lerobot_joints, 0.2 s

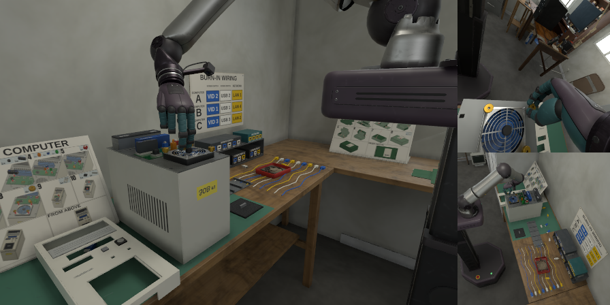R joints -5 55 29 88 7 61 -129, 410 258 294, 1 2 -100, -88 47 -1, 6, tips 16 36 124, 23 55 125, 5 59 125, -10 43 56, -22 42 51. Torso joints 895. Base. Camera -26 614 422, 63 -73 -26, -76 -65 0
{"j1.pos": -5.2, "j2.pos": 55.4, "j3.pos": 29.3, "j4.pos": 88.4, "j5.pos": 7.4, "j6.pos": 61.3, "j7.pos": -129.5, "grip.pos": 6, "thumb_x.pos": 15.8, "thumb_y.pos": 35.7, "thumb_z.pos": 124.0, "index_x.pos": 23.4, "index_y.pos": 54.5, "index_z.pos": 124.6, "middle_x.pos": 5.2, "middle_y.pos": 58.9, "middle_z.pos": 125.4, "ring_x.pos": -10.0, "ring_y.pos": 43.4, "ring_z.pos": 55.7, "little_x.pos": -21.7, "little_y.pos": 41.7, "little_z.pos": 50.7, "t1.pos": 895.0, "forward.pos": 0.0, "left.pos": 0.0, "turn_left.pos": 0.0}

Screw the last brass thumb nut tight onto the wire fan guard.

{"j1.pos": -14.4, "j2.pos": 59.6, "j3.pos": 29.3, "j4.pos": 79.2, "j5.pos": -9.7, "j6.pos": 79.2, "j7.pos": -148.7, "grip.pos": 0, "thumb_x.pos": 13.6, "thumb_y.pos": 47.8, "thumb_z.pos": 120.0, "index_x.pos": 22.7, "index_y.pos": 51.1, "index_z.pos": 123.3, "middle_x.pos": 5.2, "middle_y.pos": 49.2, "middle_z.pos": 120.8, "ring_x.pos": -10.2, "ring_y.pos": 43.7, "ring_z.pos": 55.5, "little_x.pos": -21.3, "little_y.pos": 41.7, "little_z.pos": 50.7, "t1.pos": 895.3, "forward.pos": -0.1, "left.pos": 0.0, "turn_left.pos": 0.0}
